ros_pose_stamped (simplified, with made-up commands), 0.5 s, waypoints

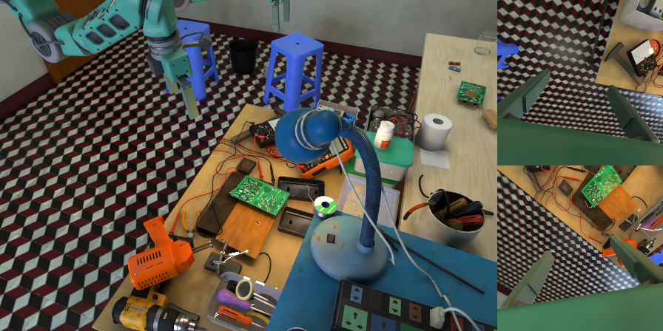R 317 -257 377, 5 12 -99, 79 -61 -4, 104. L 357 422 306, 12 -4 -99, -5 -100 3, 104. Base. Camera 705 -840 831, -25 67 -70, 93 36 0
right_pose: {position: {x: 0.3167, y: -0.2568, z: 0.3768}, orientation: {x: -0.895, y: -0.441, z: -0.049, w: 0.045}}
right_gripper: {position: 0.1040}
left_pose: {position: {x: 0.3572, y: 0.4220, z: 0.3065}, orientation: {x: 0.998, y: -0.022, z: 0.059, w: 0.016}}
left_gripper: {position: 0.1040}
base: {forward: 0.0000, left: 0.0000, turn_left: 0.000}

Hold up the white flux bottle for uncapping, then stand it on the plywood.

base: {forward: -0.0011, left: -0.0696, turn_left: -0.088}
